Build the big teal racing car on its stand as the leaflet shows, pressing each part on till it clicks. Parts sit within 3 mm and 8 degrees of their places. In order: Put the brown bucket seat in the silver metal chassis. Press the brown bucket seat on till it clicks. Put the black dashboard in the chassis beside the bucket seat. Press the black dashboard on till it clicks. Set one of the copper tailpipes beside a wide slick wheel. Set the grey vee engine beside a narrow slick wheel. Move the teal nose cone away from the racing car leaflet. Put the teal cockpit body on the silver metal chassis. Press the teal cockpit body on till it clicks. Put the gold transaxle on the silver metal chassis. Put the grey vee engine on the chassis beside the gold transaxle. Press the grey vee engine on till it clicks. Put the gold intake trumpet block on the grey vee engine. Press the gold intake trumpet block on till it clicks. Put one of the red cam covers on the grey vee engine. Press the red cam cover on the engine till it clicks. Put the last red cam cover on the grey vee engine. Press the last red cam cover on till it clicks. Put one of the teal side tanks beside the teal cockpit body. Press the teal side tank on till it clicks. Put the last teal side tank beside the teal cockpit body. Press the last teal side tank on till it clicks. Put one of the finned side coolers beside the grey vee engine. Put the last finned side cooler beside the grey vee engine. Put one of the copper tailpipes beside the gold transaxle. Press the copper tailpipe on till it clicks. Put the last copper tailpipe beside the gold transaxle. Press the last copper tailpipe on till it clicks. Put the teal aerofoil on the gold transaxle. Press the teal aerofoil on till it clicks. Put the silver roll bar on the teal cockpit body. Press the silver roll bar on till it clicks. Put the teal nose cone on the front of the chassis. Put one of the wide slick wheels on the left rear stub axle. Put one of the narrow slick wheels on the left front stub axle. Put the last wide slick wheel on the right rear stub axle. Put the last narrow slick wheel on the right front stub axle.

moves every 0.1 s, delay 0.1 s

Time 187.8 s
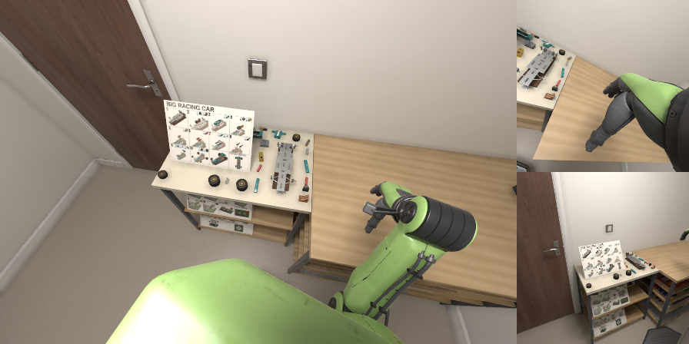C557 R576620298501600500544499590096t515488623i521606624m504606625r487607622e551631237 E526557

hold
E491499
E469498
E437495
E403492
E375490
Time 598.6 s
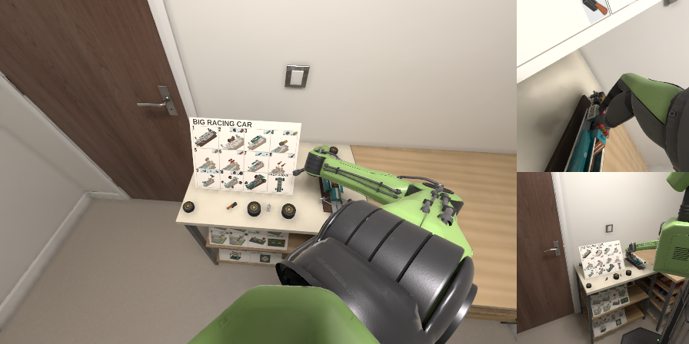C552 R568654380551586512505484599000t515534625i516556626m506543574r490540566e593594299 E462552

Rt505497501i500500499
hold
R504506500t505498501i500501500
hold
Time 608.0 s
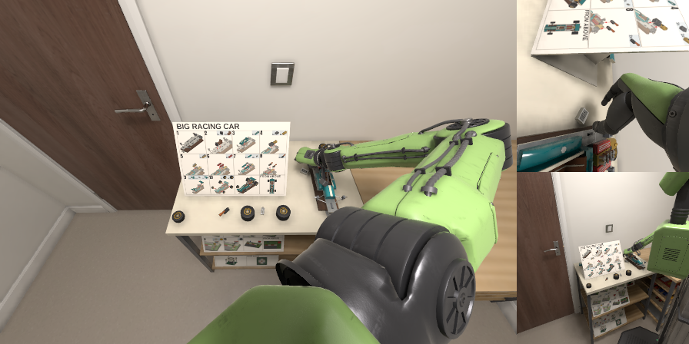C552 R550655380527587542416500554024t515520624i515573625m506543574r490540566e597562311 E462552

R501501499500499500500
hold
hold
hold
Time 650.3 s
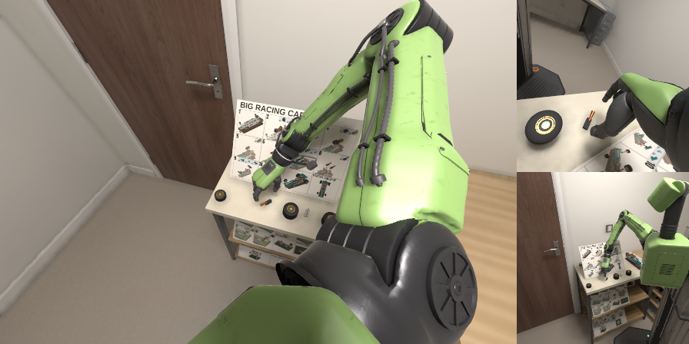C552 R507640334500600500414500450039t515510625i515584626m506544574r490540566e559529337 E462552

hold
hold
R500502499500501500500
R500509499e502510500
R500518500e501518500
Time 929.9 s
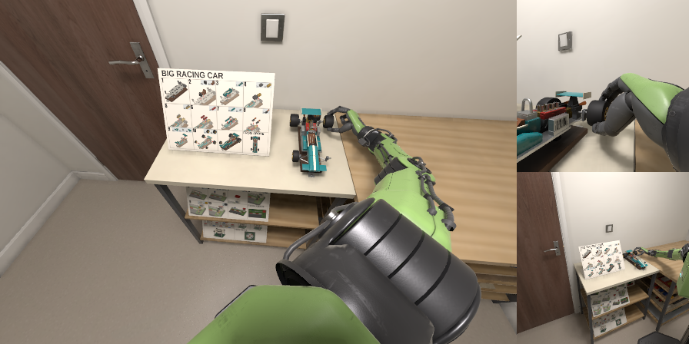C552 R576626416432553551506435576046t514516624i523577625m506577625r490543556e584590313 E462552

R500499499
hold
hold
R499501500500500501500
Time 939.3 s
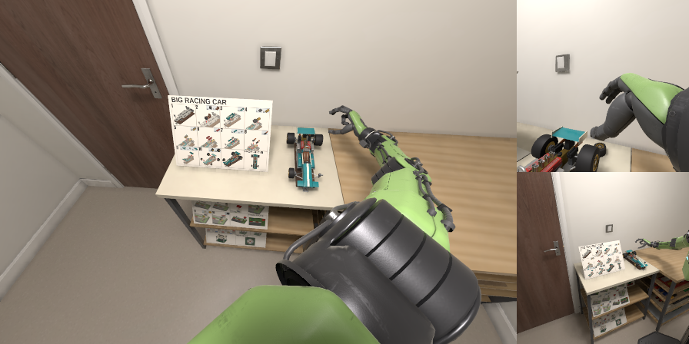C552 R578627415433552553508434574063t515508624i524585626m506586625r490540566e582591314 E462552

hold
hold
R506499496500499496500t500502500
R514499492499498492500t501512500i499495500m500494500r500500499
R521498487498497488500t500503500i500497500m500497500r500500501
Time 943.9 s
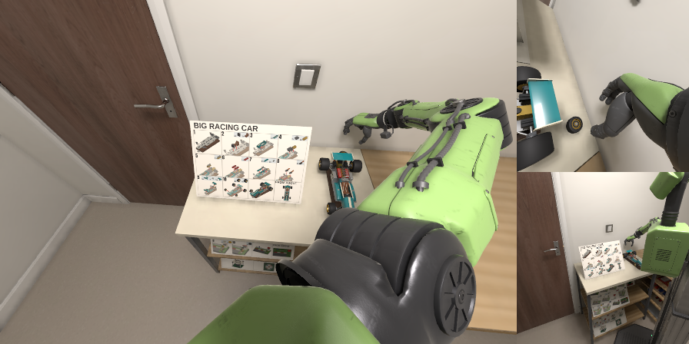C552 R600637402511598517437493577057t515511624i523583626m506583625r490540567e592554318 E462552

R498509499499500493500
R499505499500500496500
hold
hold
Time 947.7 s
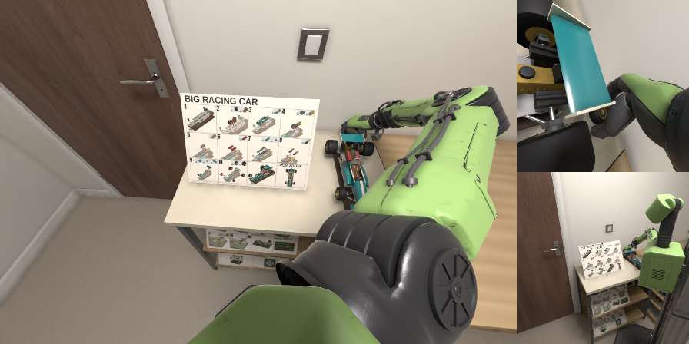C552 R599638403520597516437500577057t515511624i523583626m506583625r490540567e590552320 E462552

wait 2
Rt500505500i500495500m500495500
hold
Rt500505500i500495500m500495500
Rt500504500i500495500m500495500
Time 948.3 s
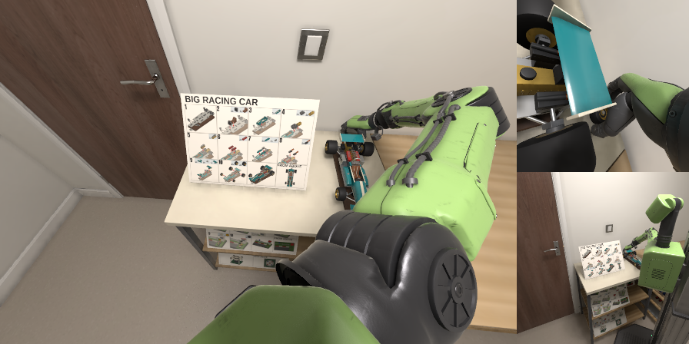C552 R599639403520597516437500577049t515515624i523578626m506579625r490540567e591552320 E462552

Rt500504500i500494500m500495500
Rt500504500i500494500m500495500
Rt500504500i500494500m500495500
Rt500501500i500498500m500499500
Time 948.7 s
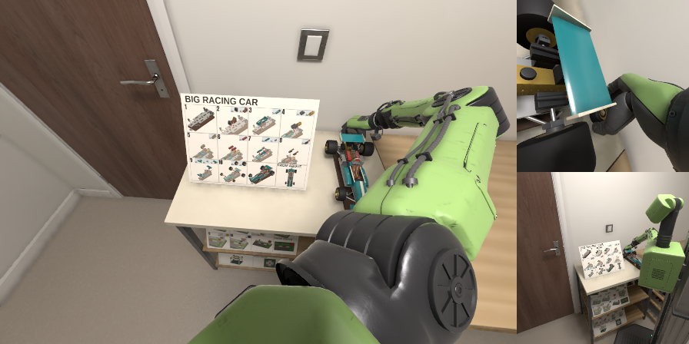C552 R599639403520597516437500577040t515518625i524572626m506573626r490540567e591552320 E462552

Rt501517497i499492498m500493498r500500498
Rt503533490i498484495m500486494r500500497
Rt504544483i498478493m500480492
Rt504542483r500500497
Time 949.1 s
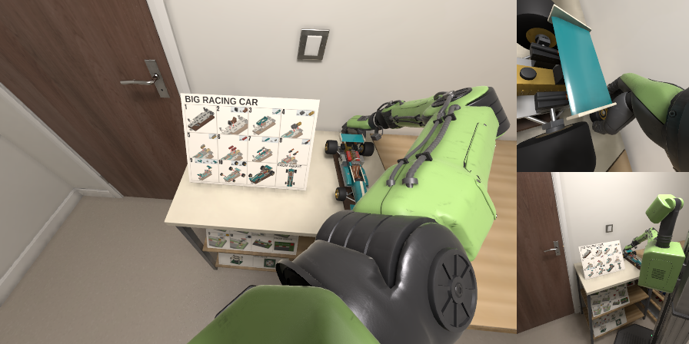C552 R599639403520597516437500577036t516520624i524571625m506572625r490540564e591552320 E462552

Rt504542483i497477493m499479492r500500497
hold
Rt503535488i497481495m499482494r500500497
Rt502530490i498483495m500485495
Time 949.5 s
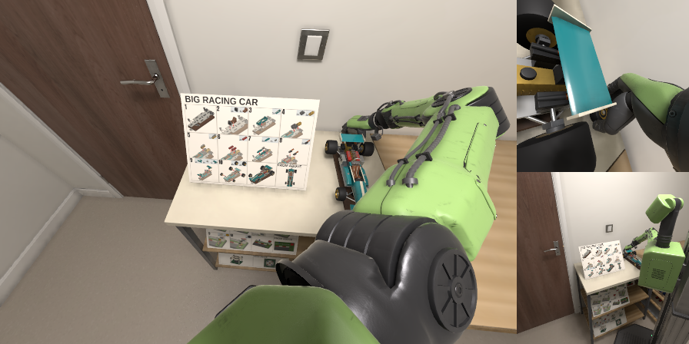C552 R599639403520597516437500577036t516521624i523571625m505572625r490540561e591552320 E462552

Rr500501497
R500497500r500501497
R500491500e500492500
R500483500e500484500
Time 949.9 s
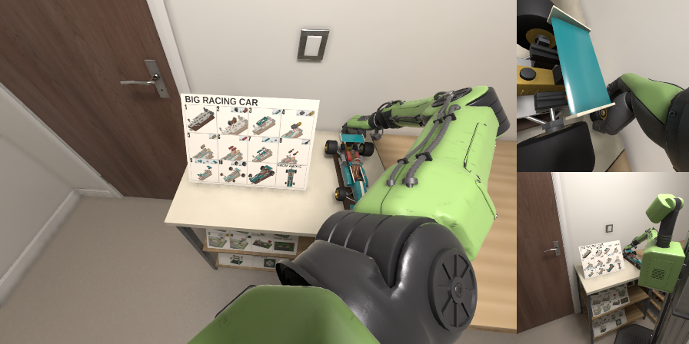C552 R599638403520597516437500577036t515520624i523571625m505572625r490541557e590552320 E462552

R499476499i499483496r500501499e499478501
R499471499e499476501
R500472499e499476501
R500474499e500476500
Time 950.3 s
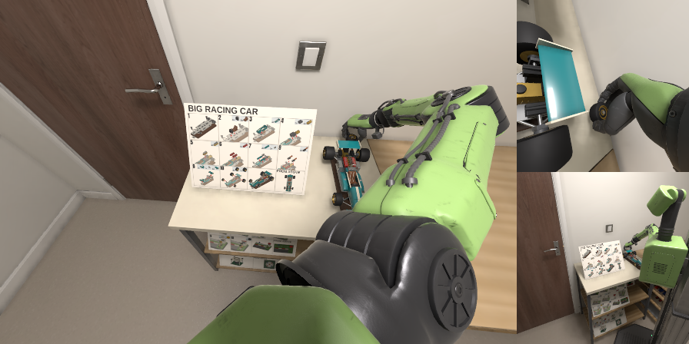C552 R599637403519597516436500577036t515520624i524571626m506572625r490542556e590552320 E462552

R499479498e501478499
R499486498e501483499
hold
hold
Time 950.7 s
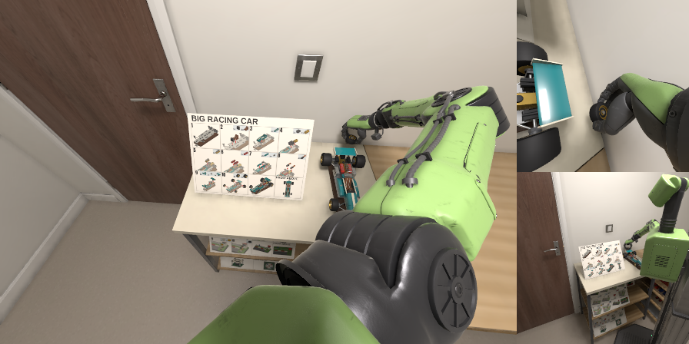C552 R599639403520597516437500577036t515520624i524571626m506572625r490542556e591552320 E462552

hold
hold
hold
B499500497
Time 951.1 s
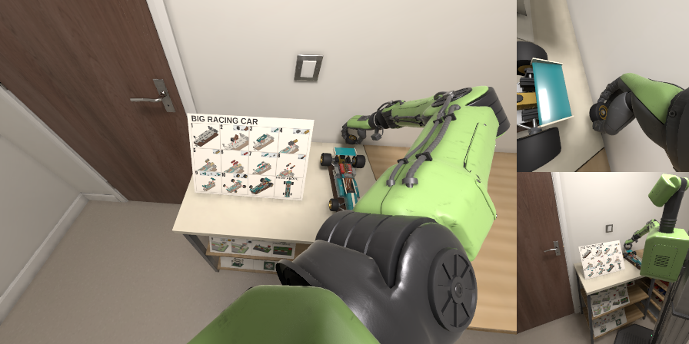C552 R599638403520597516437500577036t515520624i524571626m506572625r490542556e591552320 E462552

B496500486
B491500470
R503500498 B486501454
B482501440
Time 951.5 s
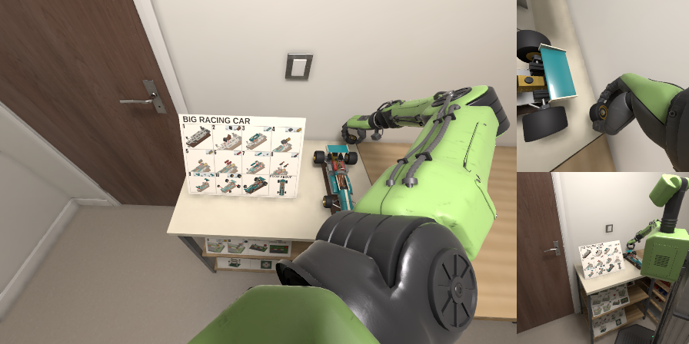C552 R600639403520597516437501577036t515520624i524571626m506572625r490542556e591552319 E462552

R503499497 B479501432
R501499499 B478501428
B478502428
B479501431
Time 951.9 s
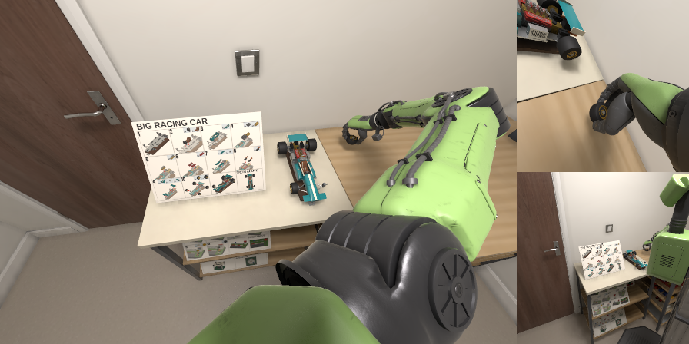C552 R600639403520597516437500577036t515520624i524571626m506572625r490542556e591553319 E462552

B481501441
B485501455
R497500501 B490500469
R496500502 B496500486
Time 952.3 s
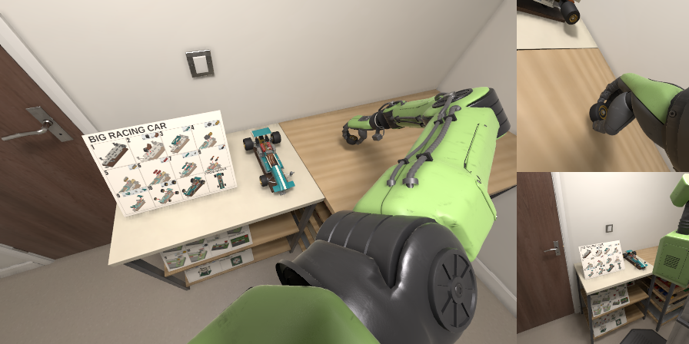C552 R600639403519597516437500577036t515520624i524571626m506572625r490542556e590553320 E462552

R496500502
hold
hold
hold
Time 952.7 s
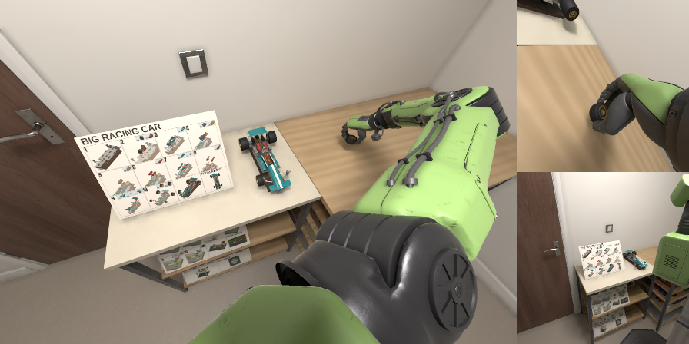C552 R599639403520597516437500577036t515520624i524571626m506572625r490542556e591552319 E462552

hold
hold
Rt503531490i497482495m500485495r500501499
hold
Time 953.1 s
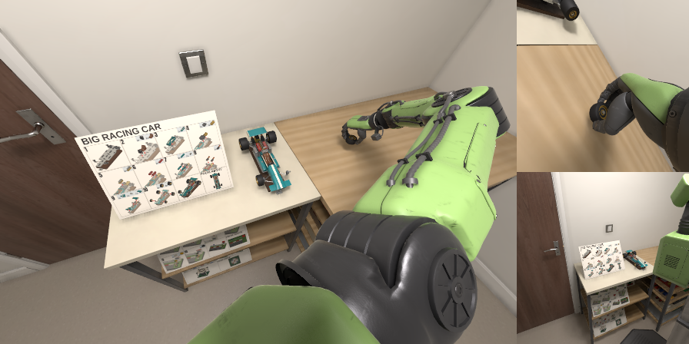C552 R599639403520597516437500577036t515520624i524571626m506572625r490542556e591552320 E462552

R500499500
hold
R498501498499501502500
R494504494498502505500
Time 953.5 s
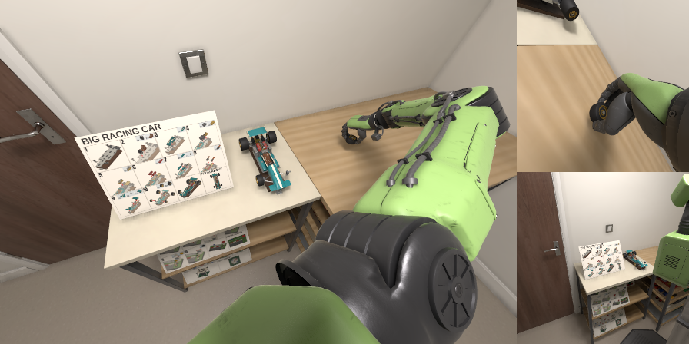C552 R599639403519597516437500578036t515520624i524571626m506572625r490543555e591552320 E462552

R489506490497503510500
R484508487495505514500
R480509484494506516500
R478508484493506517500
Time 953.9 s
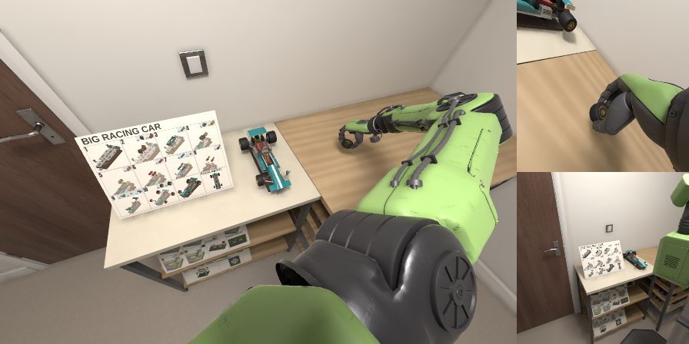C552 R592642397502600509443494582036t515520624i524571626m506572625r490543555e593555317 E462552

R477507484493506518500
R476506484493506518500
R476506484493505517500
R476504484492505517500
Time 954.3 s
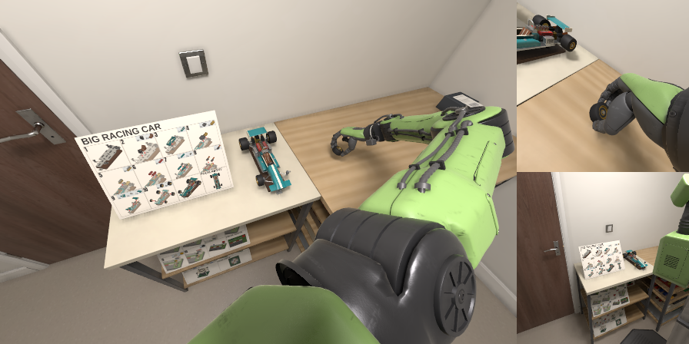C552 R582645391478598499452490587036t515520624i524571626m506572625r490543555e596559314 E462552

R475502485492505518500
R474501485492504518500
R474500485492503517500
R474498486492503517500
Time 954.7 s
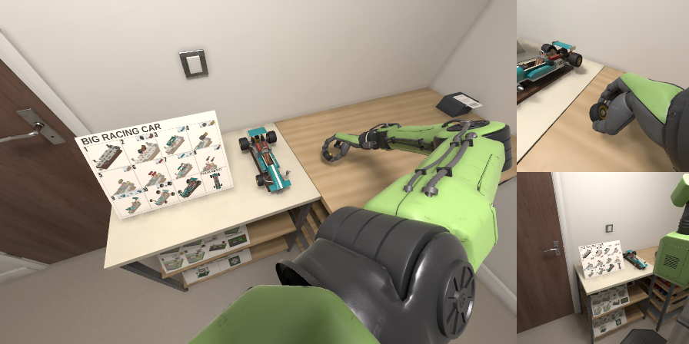C552 R570645384454588490460489591036t515520624i524571626m506572625r490543555e597564310 E462552

R474497486491503517500
R474496487491503517500
R473495486491502517500
R474494487491502517500
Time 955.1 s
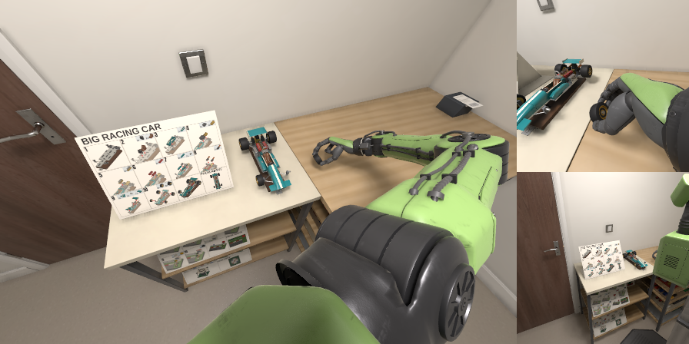C552 R558643378434573482466492594036t515520624i524571626m506572625r490543555e599569307 E462552

R474493487491501517500
R474491487491501518500
R474490487490500517500
R475489487490499517500
